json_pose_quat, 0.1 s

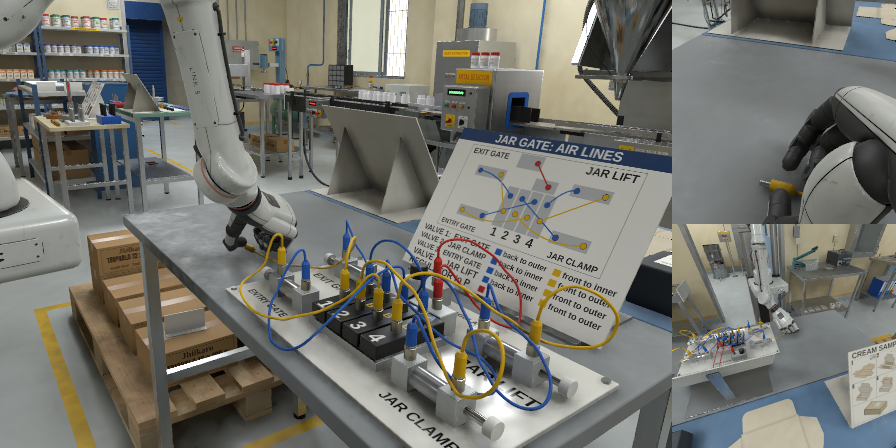R 560 74 14, 2 57 -82, 100 -3 0, 11, tips 24 44 155, 25 90 156, 9 62 105, -14 57 94, -31 55 85. Base. Camera -2 -849 390, 63 72 -29, 76 -65 2
{"arm": {"position": [0.560, 0.074, 0.014], "rotation": [0.208, -0.687, -0.663, -0.214], "gripper": 0.011, "thumb": [0.024, 0.044, 0.155], "index": [0.025, 0.090, 0.156], "middle": [0.009, 0.062, 0.105], "ring": [-0.014, 0.057, 0.094], "little": [-0.031, 0.055, 0.085]}, "base": [0.000, 0.000, 0.000]}

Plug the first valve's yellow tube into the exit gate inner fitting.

{"arm": {"position": [0.560, 0.077, 0.003], "rotation": [0.207, -0.686, -0.663, -0.216], "ring": [-0.014, 0.058, 0.094], "little": [-0.030, 0.055, 0.085]}}
